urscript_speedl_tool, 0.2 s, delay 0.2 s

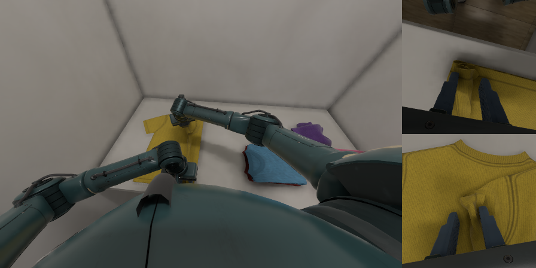R -89 515 506, -4 88 47, 96 -10 27, 30. L -59 514 197, 11 99 5, -99 10 11, 30. Base. Head -14 50. Camera 1322, 0 77 64, 100 0 0

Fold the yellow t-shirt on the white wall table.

speedl(in_tool([-0.013, 0.009, -0.028, -0.07, 0.03, 0.21]), a=5) # right
rq_move(198) # right
speedl(in_tool([-0.005, -0.010, 0.006, -0.09, 0.01, 0.00]), a=5) # left
rq_move(185) # left
set_base([0.000, 0.000, 0.00])
set_head([0.00, 0.00])
